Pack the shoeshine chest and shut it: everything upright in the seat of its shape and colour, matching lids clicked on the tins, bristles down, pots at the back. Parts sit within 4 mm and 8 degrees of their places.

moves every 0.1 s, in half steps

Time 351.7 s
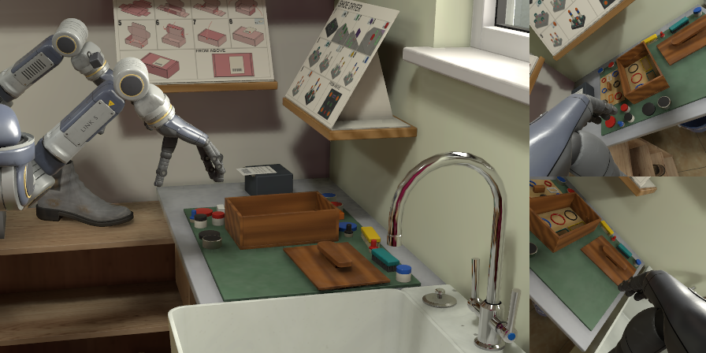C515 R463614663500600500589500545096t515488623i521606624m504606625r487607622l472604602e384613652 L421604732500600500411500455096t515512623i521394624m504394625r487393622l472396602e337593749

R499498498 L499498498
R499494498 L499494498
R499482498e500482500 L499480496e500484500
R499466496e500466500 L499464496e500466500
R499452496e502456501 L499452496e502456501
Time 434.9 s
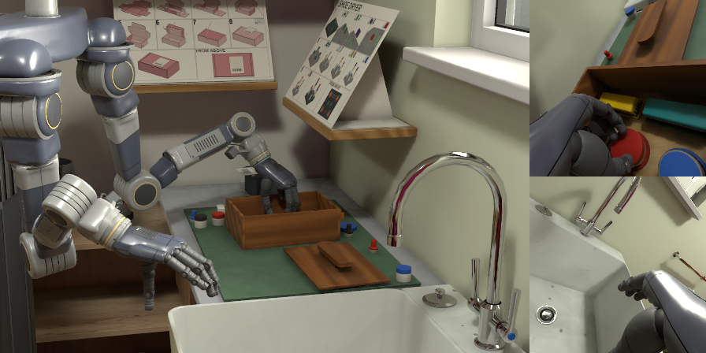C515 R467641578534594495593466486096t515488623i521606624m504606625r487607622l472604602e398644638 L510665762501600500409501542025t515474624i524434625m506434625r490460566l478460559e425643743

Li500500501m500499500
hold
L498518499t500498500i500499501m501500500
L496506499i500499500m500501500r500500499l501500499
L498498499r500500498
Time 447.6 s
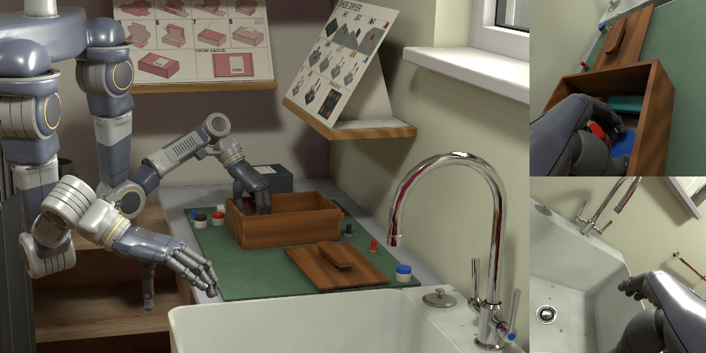C515 R467641578534594495593466486096t515488623i521606624m504606625r487607622l472604602e398644639 L492665756501600500415501553025t515473624i523433625m506434625r490460566l479461560e417646732

L498506501t500499500m500499500
L498498501
L498492499
L498492499
hold
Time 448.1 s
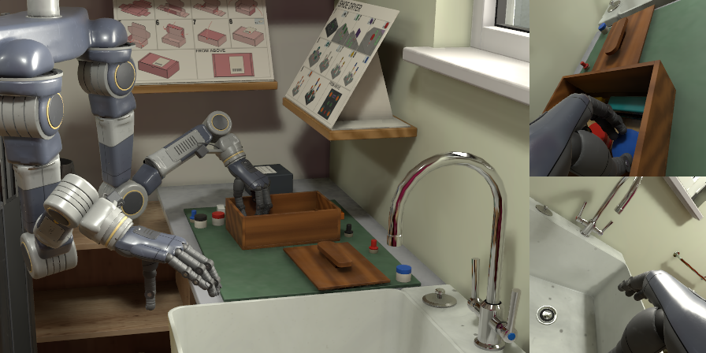C515 R468641579534594495593466486096t515488623i521606624m504606625r487607622l472604602e398644638 L492664757500600500415500553025t515473624i524433626m506433625r490460566l479461560e418646732

hold
hold
L498474499t500505500i500496500m500496500e501498517
L499448502500498500500t500513500i500488500m500488500
L502430513500490500500t500516500i500485500m500485500
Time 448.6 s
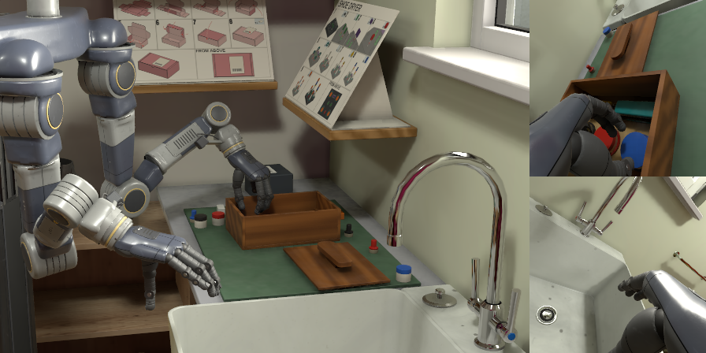C515 R468641579534594495593466486096t515488623i521606624m504606625r487607622l472604602e398644638 L493657757500600500414500551041t515481624i524425626m506425625r490460566l479461560e418645736

L507422525500482500500
L514436546500474500500
L519460564500468500500i500498500
L522482573500466500500
L524498576500466500500
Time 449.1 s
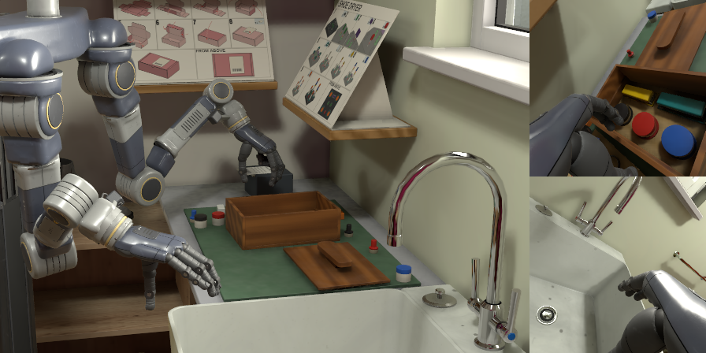C515 R468641579534594495593466486096t515488623i521606624m504606625r487607622l472604602e398644638 L498645773500600500403500526058t515490624i524417626m506417625r490460566l479461560e426642747

L524514576500466500500
L524524576501466498500
L524536576502466499500
L522546573502466501500
L521550564502468501500
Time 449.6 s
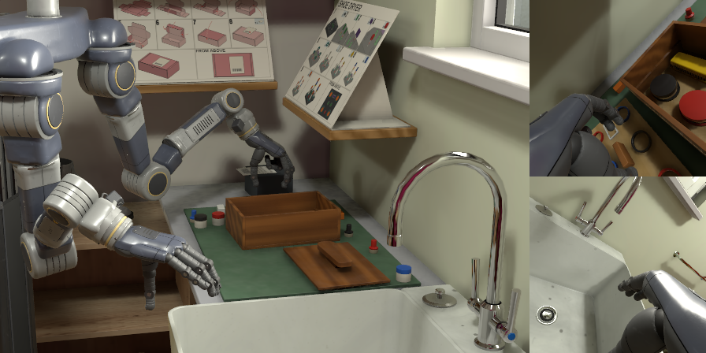C515 R468641579534594495593466486096t515488623i521606624m504606625r487607622l472604602e398644638 L505654794499600499400499494058t515490624i524417626m506417625r490460566l479461560e429640751

L518550553502470499500
L512544537502476499500
L506534523501484498500
L501518511
hold
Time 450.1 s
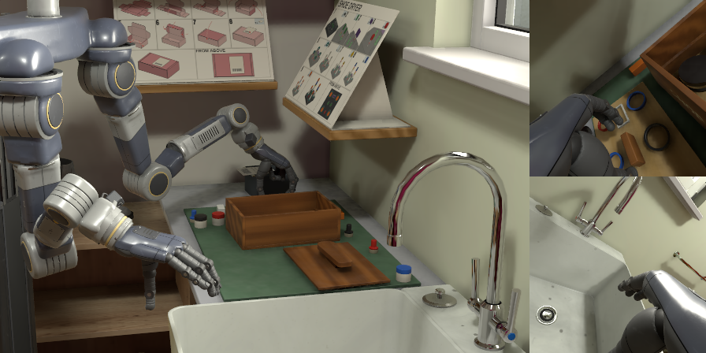C515 R468641579534594495593466486096t515488623i521606624m504606625r487607622l472604602e398644638 L508663802500600499402500478058t515490624i524417626m506417625r490460566l479461560e430640750

L497500497502500501500
hold
L499498498
hold
hold
L498512499t500494500i500505500m500505500
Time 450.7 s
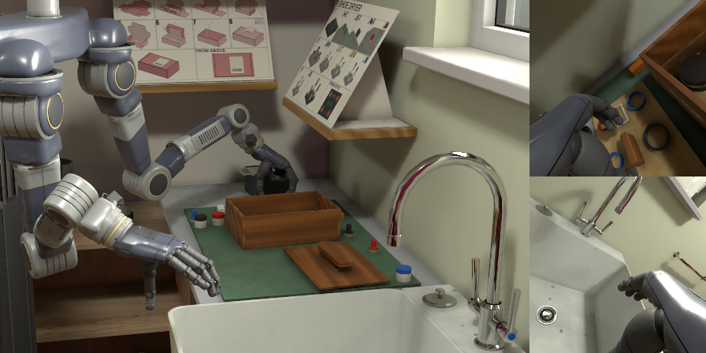C515 R468641579534594495593466486096t515488623i521606624m504606625r487607622l472604602e398644638 L508664802500600500402500478057t515489624i524417626m506417625r490460566l479461560e430640750

L496524499
L497524497m500505500
L498518499t500496500i500505500m500505500
L498512499t500496500i500505500m500505500
L498506499t500496500i500506500m500505500
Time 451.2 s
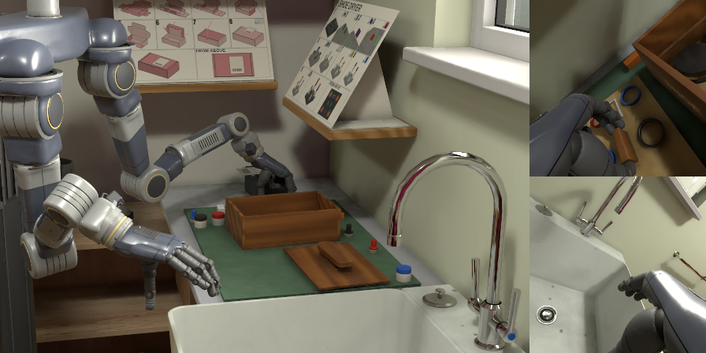C515 R468641579534594495593466486096t515488623i521606624m504606625r487607622l472604602e398644638 L508669802500600500402500478043t515483624i524424626m506425625r490460566l479461560e429641749

Lt500499500i500501500m500501500
Lt501493499i500503499m500502499r500500498l500500499
L499500498t501487498i499506499m500504499r500500497l500500497
L499496498t501485497m500505498l501500497
L499474498t501485498i499509499m500507499r500500497e499496510
L498448499t500487498i499510499m500507499r500500497l501499498e503492520
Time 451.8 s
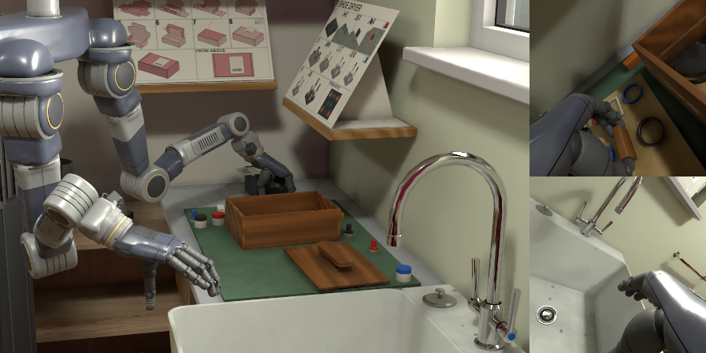C515 R468641579534594495593466486096t515488623i521606624m504606625r487607622l472604602e398644638 L508668801500600500402500478036t515478624i524425626m506430624r490460563l479461557e428640749

L498422501t501490498i499511498m500502500r500500497l500500498
L499406498t502491499m500499501r500500497l500500498
L501404484500498500500t502489498i498512497m500498500r500500497l500500498
L501414467t503487497i498513497m500499500l500499498
L503438440500498500500i498512498r500499498l500499498
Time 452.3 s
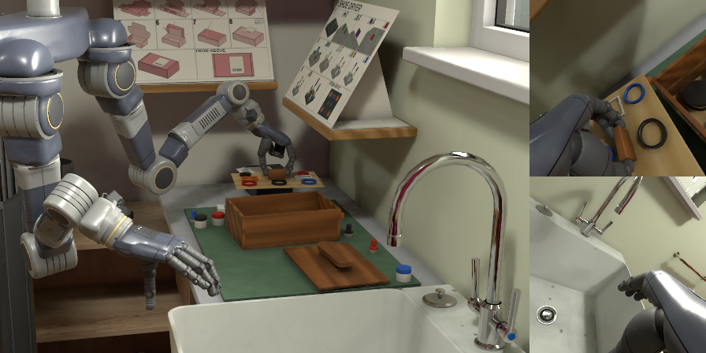C515 R468641579534594494593466486096t515488623i521606624m504606625r487607622l472604602e398644638 L508645798500600500403500477037t514479624i524424626m506431624r491460559l479460553e433637755

L505460418500496500500l500499498
L507480406498496499500t503487498r499499498
L508492402498496499500
L508502402
L507506406500498500500i498514497r500498499l500499499
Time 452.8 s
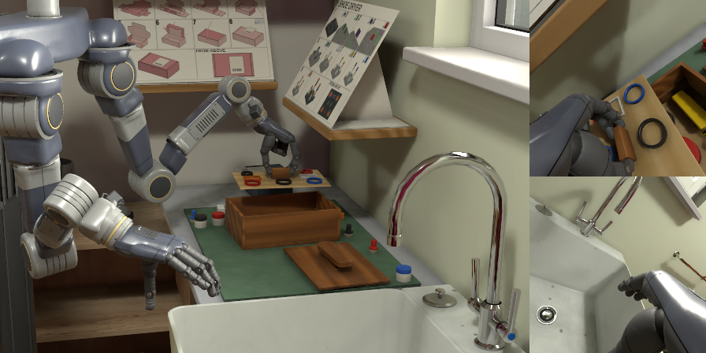C515 R468641579534594495593466486096t515488623i521606624m504606625r487607622l472604602e398644638 L511640773500600500403500474037t514479624i524424626m506431624r490459557l478459552e433640746

L506510416500496500500
L505512426
L504514445500498500500
L500512463
L499506483
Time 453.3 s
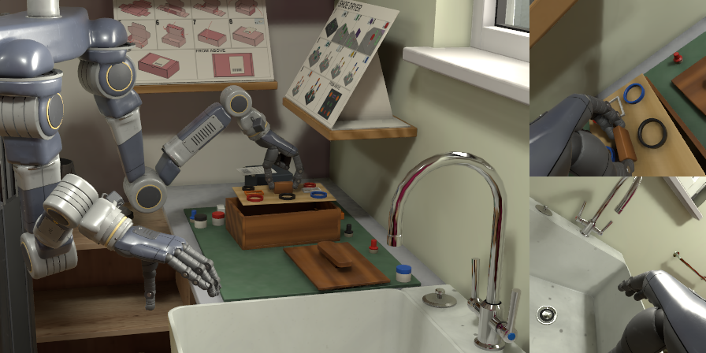C515 R468641579534594495593466486096t515488623i521606624m504606625r487607622l472604602e398644638 L512644756500600500404500471037t514480624i524424626m506431624r490457556l478458551e429643739

hold
L498498499
hold
L498500499500498500500
L496508501500492500500
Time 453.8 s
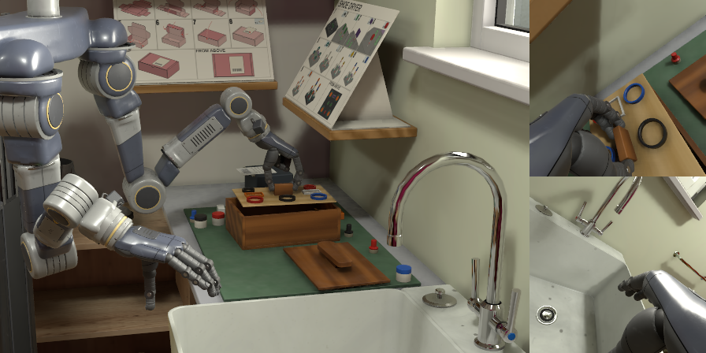C515 R468641579534594495593466486096t515488623i521606624m504606625r487607622l472604602e398644638 L512644755500600500404500471037t514480624i524424626m506431624r490457556l478458551e429643739

L495516503500486500500t504486498i498513498
L496518501501488498500
L496518499
L498520499502500501500
L498524501
